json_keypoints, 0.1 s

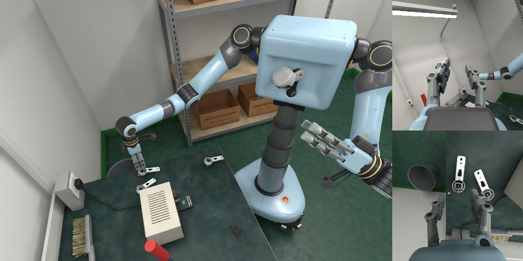R 539 -542 105, 0 -6 -100, 60 80 -5, 55. L 508 88 540, 4 -90 44, -89 -23 -39, 36. Camera 967 66 942, -60 -38 -70, -47 88 -8
{"right": {"points": [539.3, -535.5, 225.0, 516.1, -572.5, 107.0, 561.4, -512.4, 103.3]}, "left": {"points": [503.7, 195.7, 487.4, 483.2, 81.6, 529.4, 533.4, 94.7, 551.4]}}

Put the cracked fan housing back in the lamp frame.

{"right": {"points": [539.1, -536.2, 260.6, 515.3, -573.0, 142.7, 560.7, -512.9, 138.9]}, "left": {"points": [503.6, 195.8, 487.4, 483.1, 81.7, 529.4, 533.3, 94.8, 551.5]}}
